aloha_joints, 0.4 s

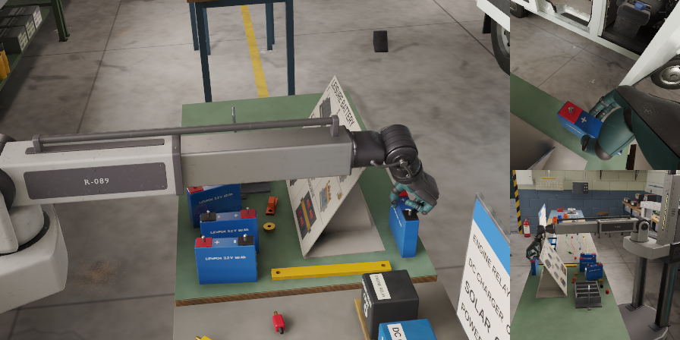R joints 22 88 306 17 -65 3, 865 -241 105, -11 38 -92, 91 -34 -25, 36, tips 16 21 122, 23 72 123, 6 72 123, -9 31 79, -18 32 70. Torso joints 701. Base. Camera 53 -1115 949, 38 76 -54, 88 -47 -5
[0.382, 1.534, 0.306, 0.299, -1.136, 0.052, 0.39, 0.016, 0.021, 0.122, 0.023, 0.072, 0.123, 0.006, 0.072, 0.123, -0.009, 0.031, 0.079, -0.018, 0.032, 0.070, 0.701, 0.000, 0.000, 0.000]

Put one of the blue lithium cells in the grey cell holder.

[0.380, 1.527, 0.307, 0.291, -1.128, 0.051, 0.17, 0.016, 0.036, 0.119, 0.022, 0.062, 0.122, 0.006, 0.063, 0.121, -0.009, 0.030, 0.077, -0.018, 0.032, 0.070, 0.701, 0.000, 0.000, 0.000]
